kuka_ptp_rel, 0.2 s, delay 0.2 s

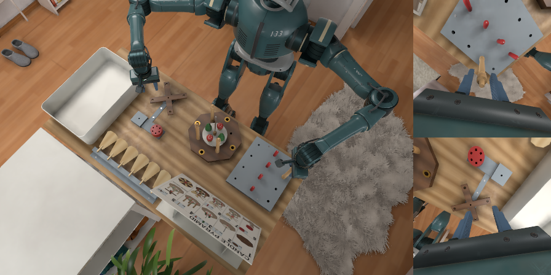R joints 90 66 -84 102 -89 96 0, 445 -343 1010, -1 0 -100, 59 -81 -1, 46. L joints 106 58 -112 92 -82 82 -36, 486 345 978, 0 1 -100, -93 -37 0, 36. Torso joints 411. Base. Camera 889 176 2078, -31 -17 -94, -47 89 -1

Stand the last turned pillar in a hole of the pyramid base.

L: PTP_REL {A1 -0.06, A2 0.18, A3 0.08, A4 0.12, A5 0.06, A6 -0.27, A7 -0.05}
